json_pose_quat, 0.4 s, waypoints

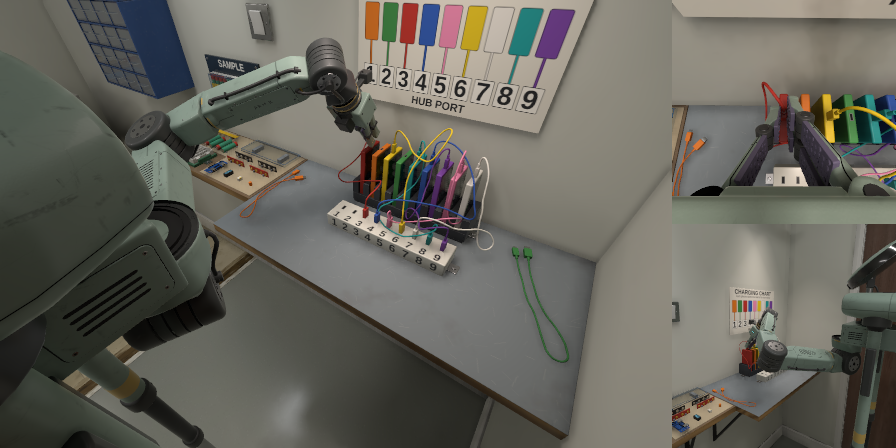R 782 47 189, 63 1 -78, 1 -100 0, 7. Base. Camera 168 -330 534, 58 47 -66, 60 -80 -4
{"arm": {"position": [0.782, 0.047, 0.189], "rotation": [0.003, -0.943, -0.006, -0.334], "gripper": 0.007}, "base": [0.000, 0.000, 0.000]}

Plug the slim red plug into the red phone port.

{"arm": {"position": [0.782, 0.047, 0.188], "rotation": [0.001, -0.945, -0.002, -0.326], "gripper": 0.022}}
